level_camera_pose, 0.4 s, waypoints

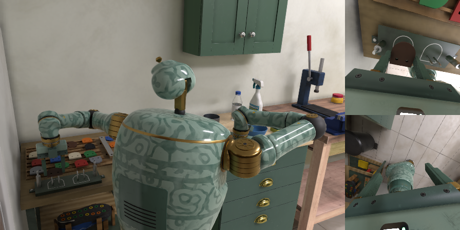R 307 628 1209, 0 100 0, 87 0 -49, 110. L -464 627 1082, 0 100 -1, 91 0 42, 57. Base. Camera 1564, 1 33 94, 100 -2 0
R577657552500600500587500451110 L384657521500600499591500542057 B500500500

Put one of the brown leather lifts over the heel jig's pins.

L384665521500600499591500543052
